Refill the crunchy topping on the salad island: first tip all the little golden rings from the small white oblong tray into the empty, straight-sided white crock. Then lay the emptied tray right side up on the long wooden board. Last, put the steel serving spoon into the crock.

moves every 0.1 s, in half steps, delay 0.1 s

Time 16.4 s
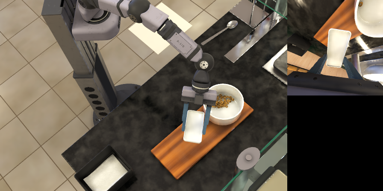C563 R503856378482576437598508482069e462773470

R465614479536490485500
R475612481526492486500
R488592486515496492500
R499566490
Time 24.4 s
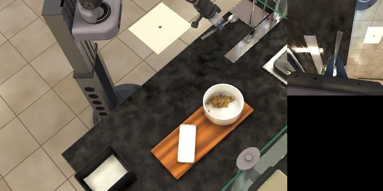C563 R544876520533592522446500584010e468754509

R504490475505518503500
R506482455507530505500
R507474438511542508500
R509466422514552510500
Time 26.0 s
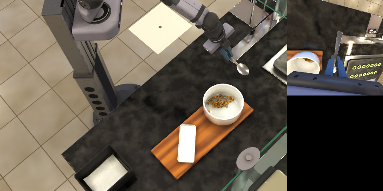C563 R547853460531595504578472556010e462754487

R493500426515560504500
R492512430517560504500
R490520433519560503500
R489530437519560503500
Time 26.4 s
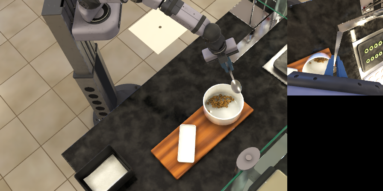C563 R545853445529596502595471513010e463760480

R487538439519558503500
R486552443518554501500
R487560449518548499500
R491560465512532500500
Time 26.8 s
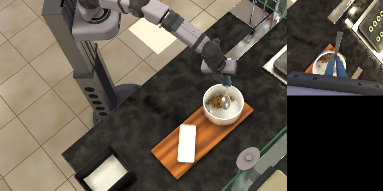C563 R542861432527596504591476467010e464772472

R493552481504516499500
R497536492500506500500
R497520496
R500508498
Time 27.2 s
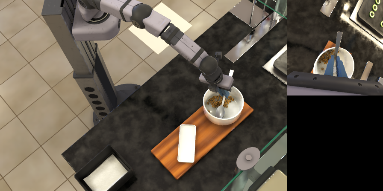C563 R540872427527596505585478452010e464781468

hold
hold
hold
R500500500500500500516
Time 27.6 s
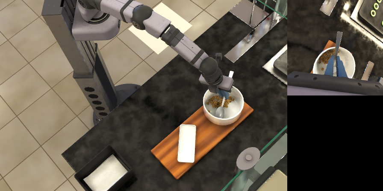C563 R540873426527596505585478452010e464782468

hold
hold
hold
R500490500
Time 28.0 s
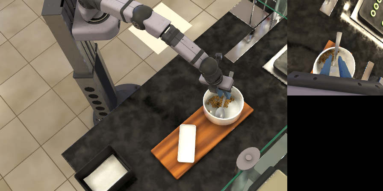C563 R540873426527596505585478452026e464782468

R498470500
R494440503
R489412508
R480404513496500501508
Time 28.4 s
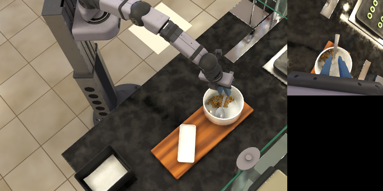C563 R540864427528596505585478452026e463777469

R466416519492502499500
R453434527488502500540
R440450535484502500539
R433464542482502501540
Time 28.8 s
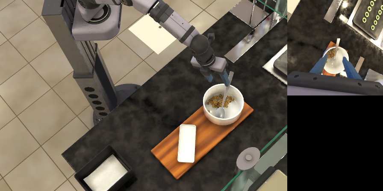C563 R532847431528596497584474453073e456755475

R424468547482502501535
R418470548482502501507
R431476540486502502500
R452484529492502503500
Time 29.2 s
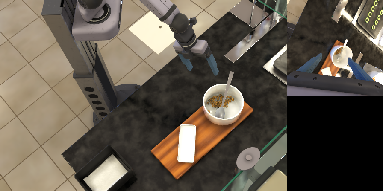C563 R516840441529594483583466456110e442735489

R476494516
hold
hold
hold
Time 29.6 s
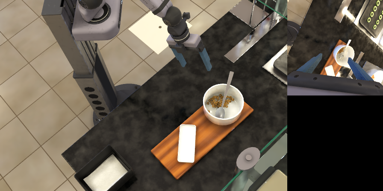C563 R511838444528594481583466456110e437731494

R500500500500500500500
hold
hold
hold
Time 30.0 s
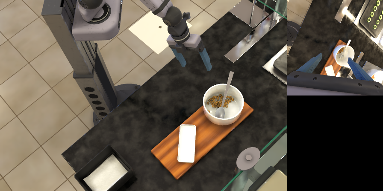C563 R511838444528594481583466456110e437731493

hold
hold
hold
hold
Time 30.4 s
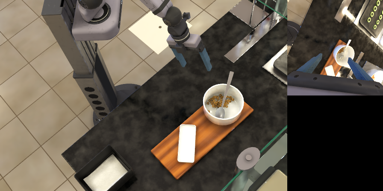C563 R511838444528594481583466456110e437731493

done
